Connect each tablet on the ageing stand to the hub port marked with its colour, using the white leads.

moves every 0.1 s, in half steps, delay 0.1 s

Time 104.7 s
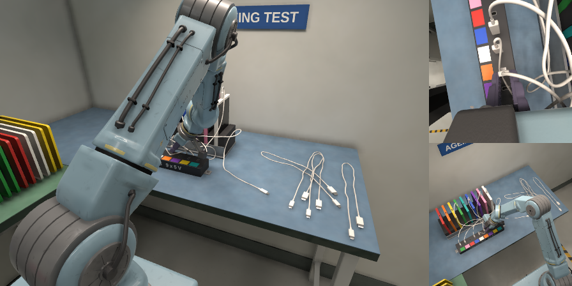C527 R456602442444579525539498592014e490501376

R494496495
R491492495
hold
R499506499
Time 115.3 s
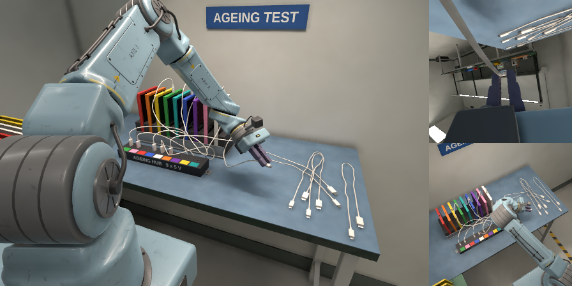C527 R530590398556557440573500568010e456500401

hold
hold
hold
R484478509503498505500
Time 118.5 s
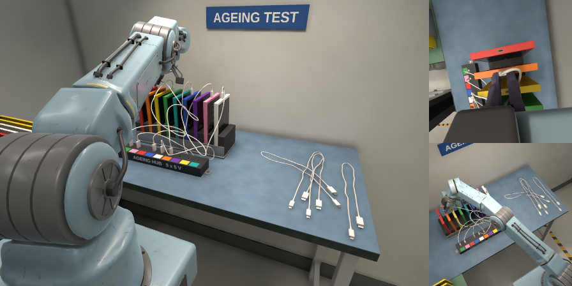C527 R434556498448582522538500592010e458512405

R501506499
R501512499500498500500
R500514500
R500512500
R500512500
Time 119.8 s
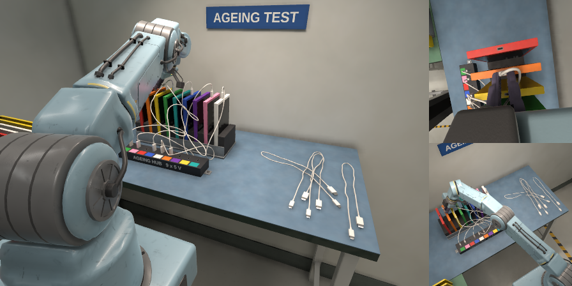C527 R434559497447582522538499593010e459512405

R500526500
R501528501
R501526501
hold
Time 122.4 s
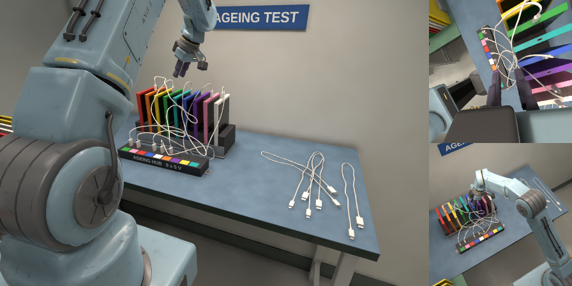C527 R466541455458590514559515579023e472465373

R598538405467532489500
R603546415464534489500
R609554423463538488500e519516509
R610560432463538488500e521530524
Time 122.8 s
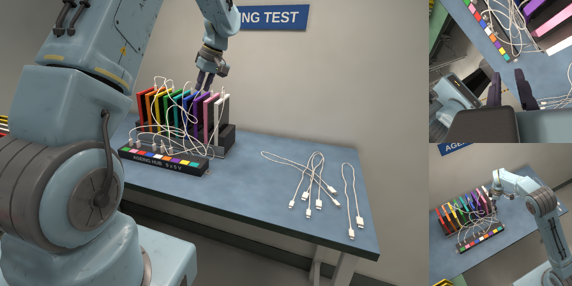C527 R487549436467594500578527556023e476464370

R609566439461538487500e530542535
R612570444458540487500
R609570450461540487500
R611574451461540487500
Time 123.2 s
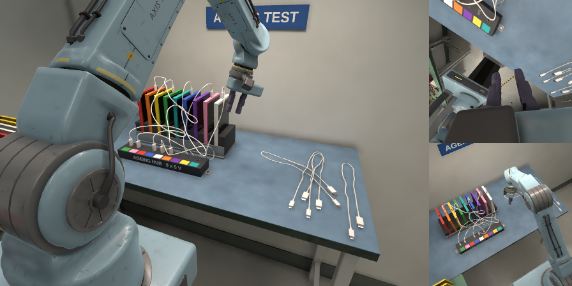C527 R511563423473594482592531522023e484475378

R608572454461538487500
R607572456460540488500
R604572456461540487500
R608572454461540487500
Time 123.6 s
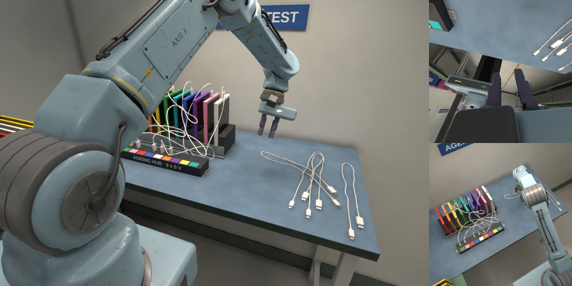C527 R534579413473589463596523485023e497496386

R600568458463538488500
R583558464468532490500
R569550471474526490500
R554544479480520493500
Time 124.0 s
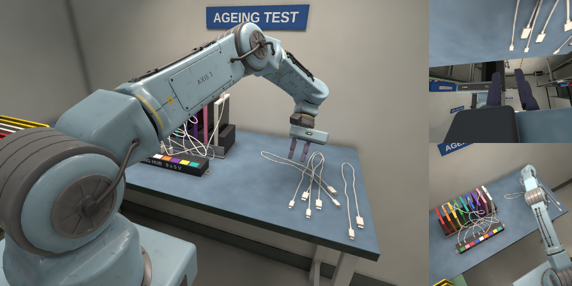C527 R554592404468580448590507456023e512522386

R536550484486514495500
R522548490491508498500
R508526497
hold
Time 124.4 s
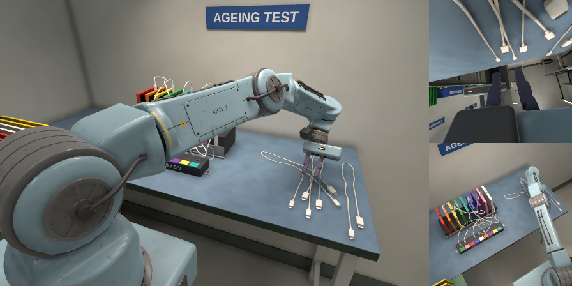C527 R562602401466575444585499448023e518539382

hold
hold
R495512490495500503500
R489526479491502508500
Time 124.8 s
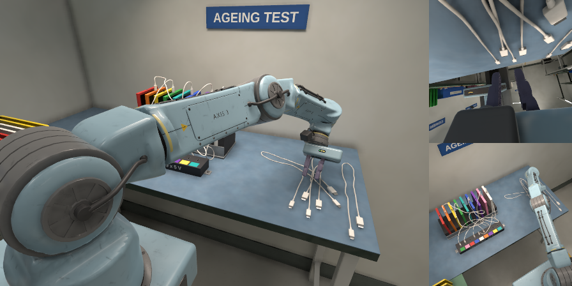C527 R562602401466575444585500448023e518540382

R487540472488502508500
R486548471488502508500
R489540482492502506500
R495526493
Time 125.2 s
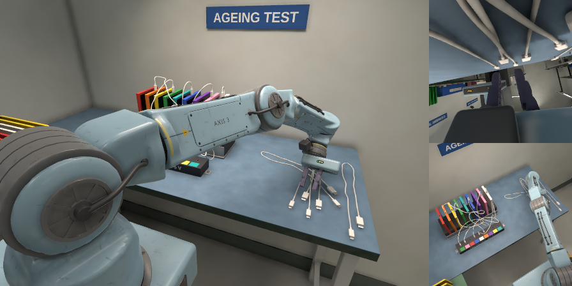C527 R559611395461568438584500446023e519547381

hold
hold
R500500500499498499477
hold
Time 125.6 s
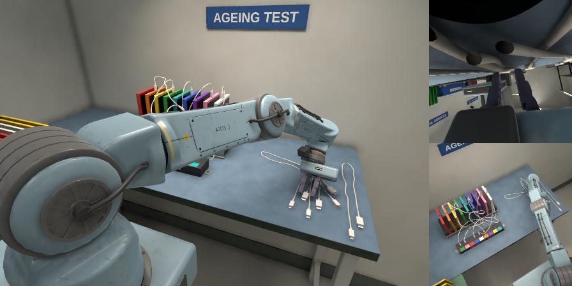C527 R559613395460567438584500446023e519549381

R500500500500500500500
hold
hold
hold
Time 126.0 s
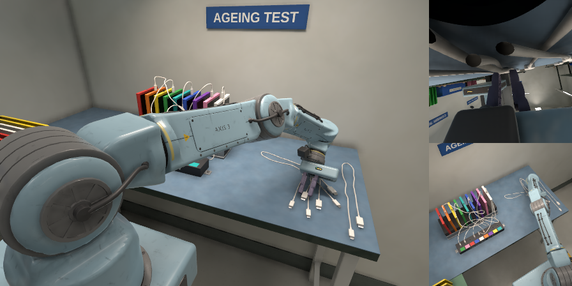C527 R559613395460567437584500446015e519549381

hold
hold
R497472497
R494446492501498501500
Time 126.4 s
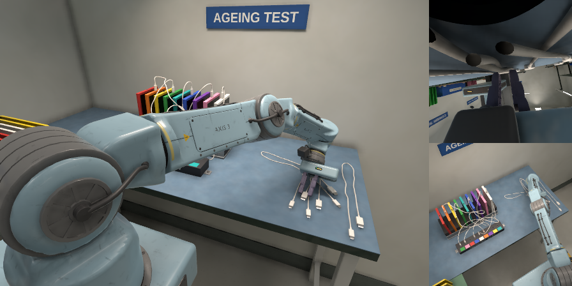C527 R558611395460567437584500446014e518546382

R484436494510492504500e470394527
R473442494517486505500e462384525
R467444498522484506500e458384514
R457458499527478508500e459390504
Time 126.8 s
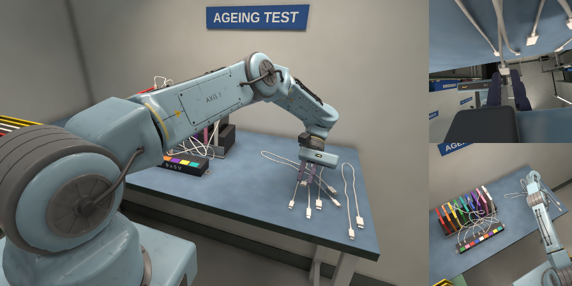C527 R553599393463573442589508454016e511522386

R446470503536470511500e457386497
R437480508542466513500
R437482508542466513500
R440482508542466513500
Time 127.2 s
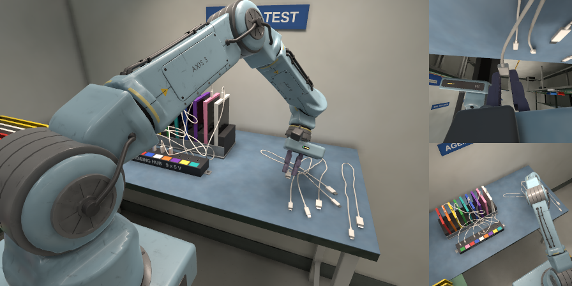C527 R540593395468584457595527482014e503499383

R440478508543466512500
R440478508543466512500
R437480508543466515500
R437480511542466513500
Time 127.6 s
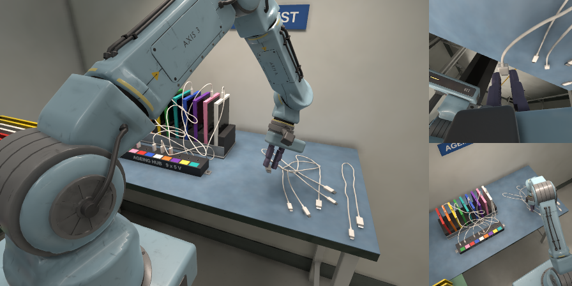C527 R527589396468592477592536517014e500482374

R436480512543466515500
R434482516543466515500
R436486521542466513500
R432488528542466513500
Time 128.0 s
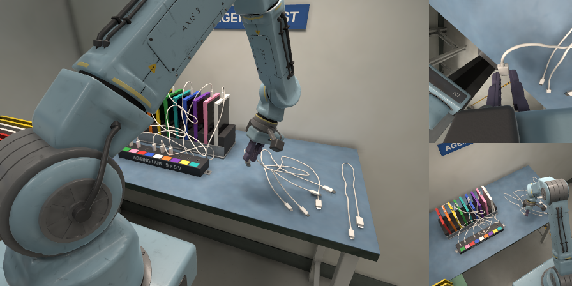C527 R513585400462592497579534551014e501473363

R430490534543466515500e519490466
R432496543543468515500
R428504556543468515500
R428514575542466513500
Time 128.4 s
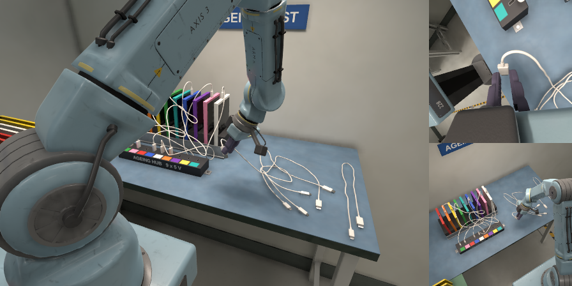C527 R497584409451586515560520578014e507473358

R424524591542466513500
R431542592536472514500
R445560582528480511500
R468560557516490506500
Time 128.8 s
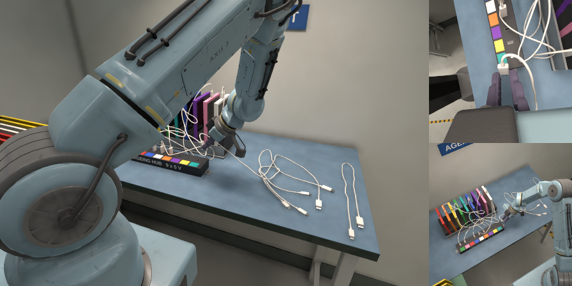C527 R483592427439576525540502592014e516489365

R486546531506496503500
R495528512
R499512504
hold
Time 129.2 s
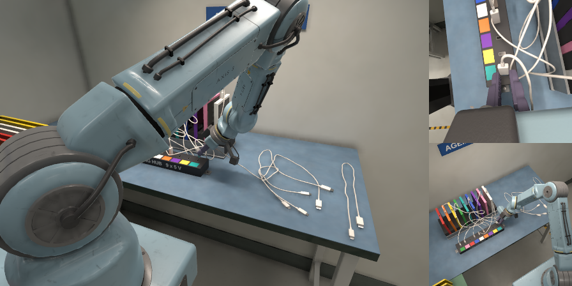C527 R480599432438574526538500592014e518496369

hold
R499508499
R496514499
R496514499
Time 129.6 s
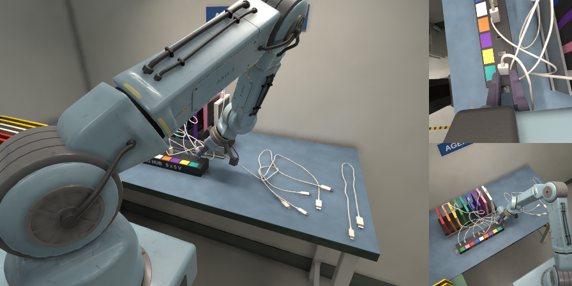C527 R480600431438574526538500592014e518498369

R497512500500502500500
R500512500e499506507
R501512499
R501512501
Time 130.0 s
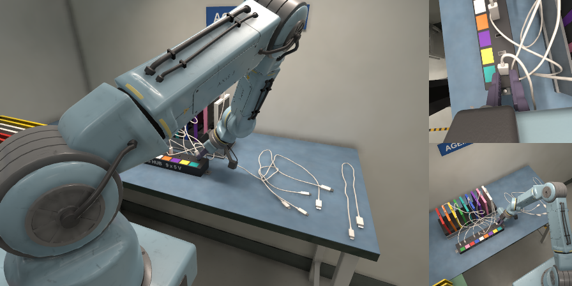C527 R480602431438574526539500592014e518499370

R501516501
R503518500
hold
hold
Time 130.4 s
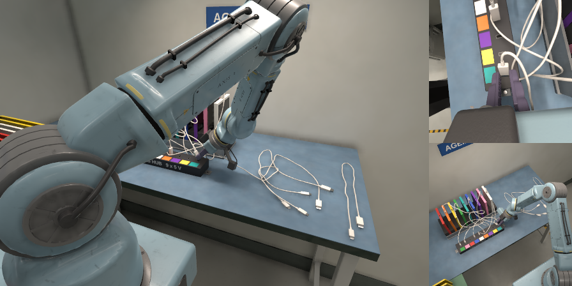C527 R479602431437573527539500592014e519500370

R503506500
R503496500
R503494500
R499494501
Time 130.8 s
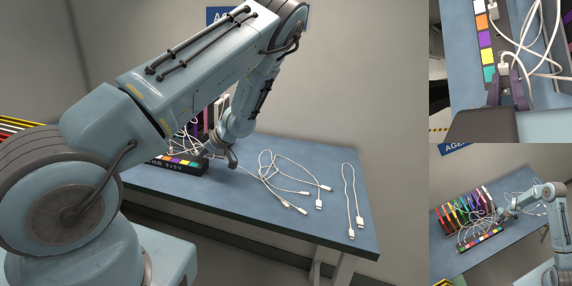C527 R480602431438574526539500592014e518498370

R499504501
R499510501
R500514500
R500514500
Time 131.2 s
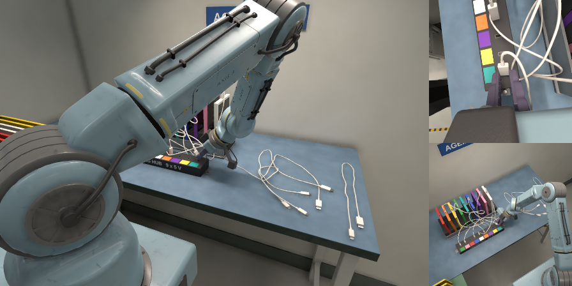C527 R479602432438574526539500592014e518499370

R500516500
hold
hold
hold
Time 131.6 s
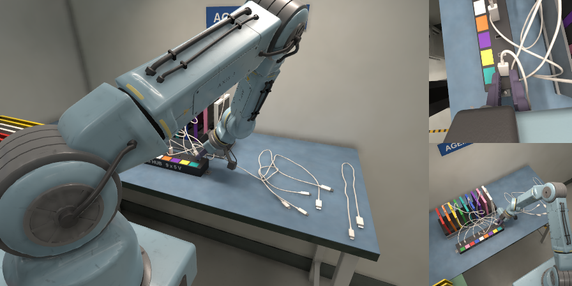C527 R479603432437573527539500592014e519500370

hold
R501504499
R503496497
R503492497
R503492497
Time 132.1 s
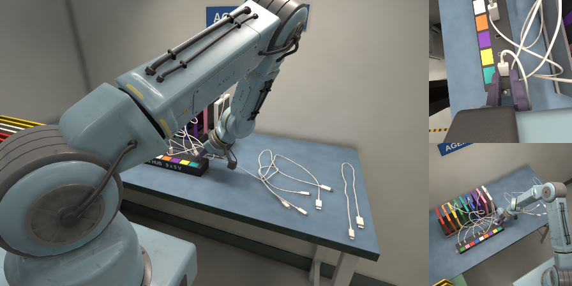C527 R480602431438574526539500592014e518498370

R501502499
R501510499
R500514500
R500514500
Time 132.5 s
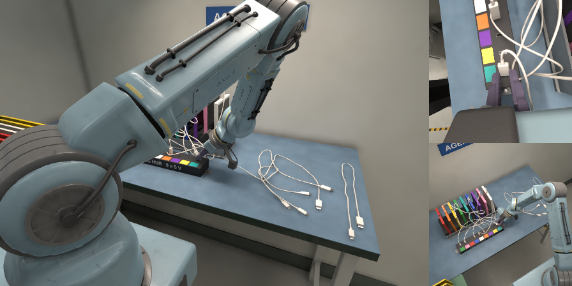C527 R480603431438574526539500592014e519499370

R500514500
hold
hold
R503518500
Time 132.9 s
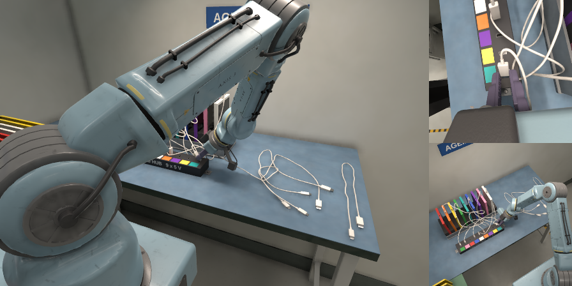C527 R479603431438573527539500592014e519500370

R503522500
R504526498
R504530498
hold
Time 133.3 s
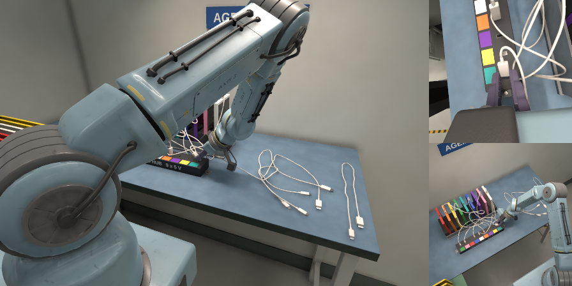C527 R479603431437573527539500592015e520502370

hold
hold
R510522495497502497500
R510524495497504497500
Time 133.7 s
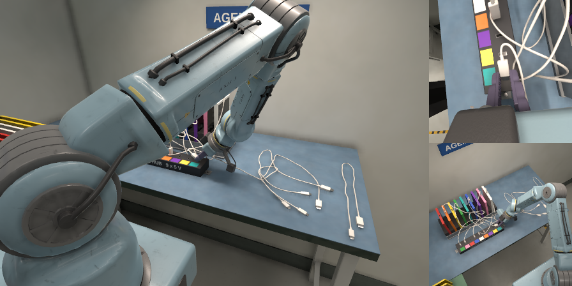C527 R478604431437573527539500592015e520502370

R510526495497506495500
R510526495495506493500
R510526495496500496500
R511524497494494497500
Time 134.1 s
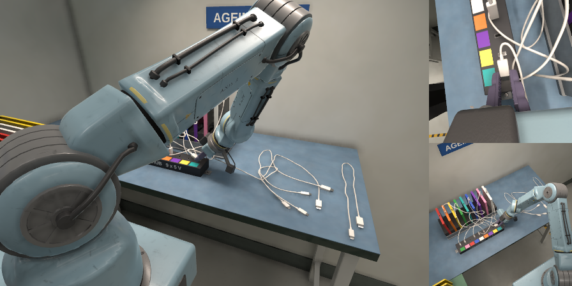C527 R478605432438573529542499591015e521503369

R511524497496490496500
R511524497494488495500
R510524495496496496500
R508524497496504496500
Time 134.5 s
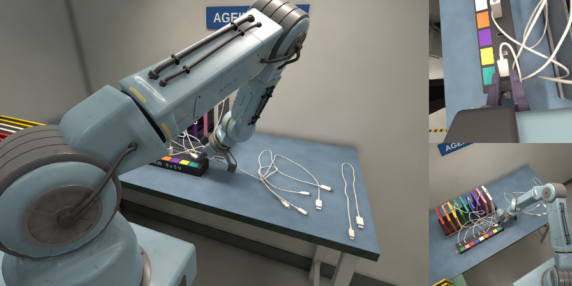C527 R479605431436573524534499594015e520503371

R508524497496508496500
R508524497496508496500
hold
hold
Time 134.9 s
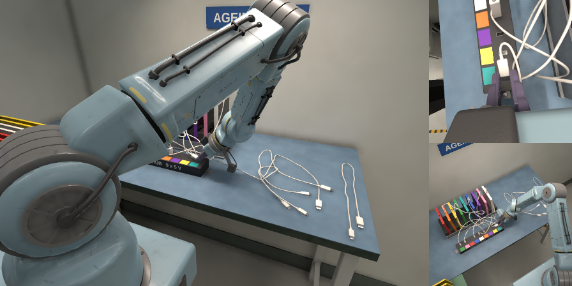C527 R479605431437572527538498593015e521503370

R508526497493510496500
R507528495493516496500
R507530495496518496500
R507530495494516497500
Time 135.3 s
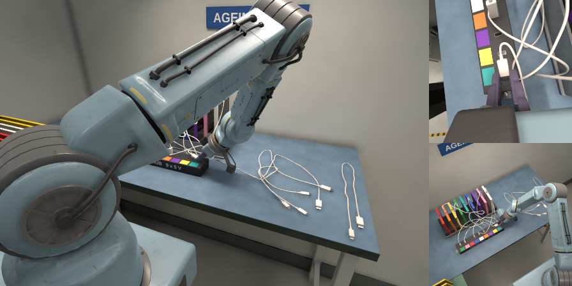C527 R479605432439573531544499590015e522503368

R507532495493498496500
R507532495494480495500
R508532497496472496500e472512537
R508532497496470496500e474518538
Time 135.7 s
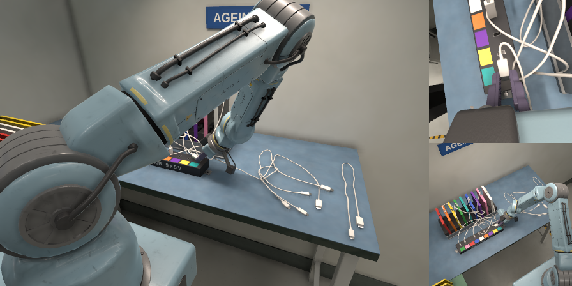C527 R479605431437572527539499592015e520503370

R506532500494486495500
R503532500496506496500
R503532500496514496500
R501532499496516496500
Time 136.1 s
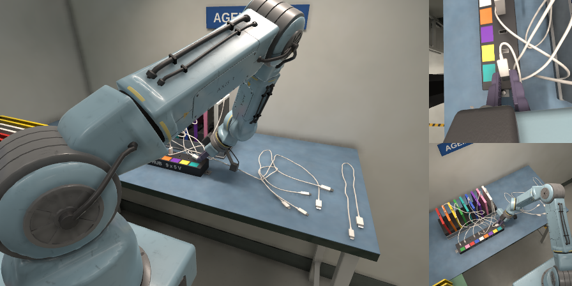C527 R480605431435572524533499594014e520503371

hold
hold
hold
hold
